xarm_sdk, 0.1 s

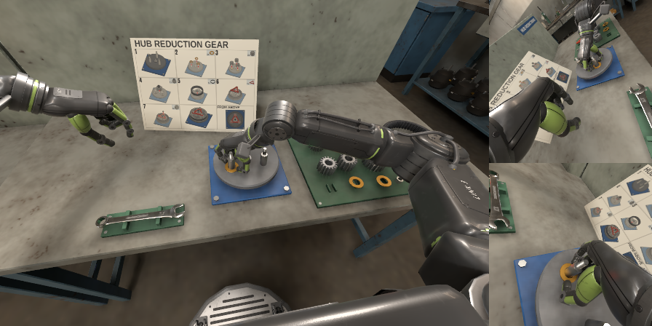R 459 -32 38, -8 10 -99, 70 71 1, 21, tips 17 21 107, 17 70 108, 6 44 64, -10 42 57, -21 41 52. L 482 225 172, 6 -16 -98, -35 92 -17, 17, tips 15 -24 124, 15 -69 125, 6 -44 75, -10 -40 66, -22 -39 60. Base. Head -9 50. Camera 99 -11 487, 63 -10 -77, -16 -99 0
right.set_servo_cartesian([458.9, -31.6, 38.0, 179.4, -7.4, 135.5])
right.set_gripper_position(187)
right.move_thumb(17.2, 21.0, 107.2)
right.move_index(17.2, 70.0, 107.6)
right.move_middle(5.9, 44.2, 63.9)
right.move_ring(-9.6, 41.7, 57.4)
right.move_little(-21.5, 41.0, 52.2)
left.set_servo_cartesian([481.6, 224.7, 171.6, -170.0, -0.1, -159.4])
left.set_gripper_position(152)
left.move_thumb(15.0, -24.3, 124.0)
left.move_index(15.0, -69.1, 125.1)
left.move_middle(6.3, -43.8, 74.5)
left.move_ring(-10.1, -40.4, 66.5)
left.move_little(-21.5, -39.0, 59.6)
base.move(0.0, 0.0, 0.0)
head.move(-9.0, 50.1)

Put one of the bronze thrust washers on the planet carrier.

right.set_servo_cartesian([458.1, -31.0, 37.1, 179.4, -7.2, 135.6])
right.set_gripper_position(53)
right.move_thumb(16.7, 24.0, 105.8)
right.move_index(17.2, 66.0, 107.6)
right.move_middle(6.0, 44.2, 64.5)
right.move_ring(-9.7, 41.5, 57.5)
right.move_little(-21.0, 40.2, 52.8)
left.set_servo_cartesian([481.4, 224.8, 171.9, -170.0, 0.0, -159.4])
left.set_gripper_position(154)
left.move_thumb(15.2, -24.0, 124.0)
left.move_index(15.4, -69.3, 124.9)
left.move_middle(6.2, -43.9, 74.1)
left.move_little(-20.8, -38.8, 59.4)
base.move(-0.1, 0.1, 0.0)
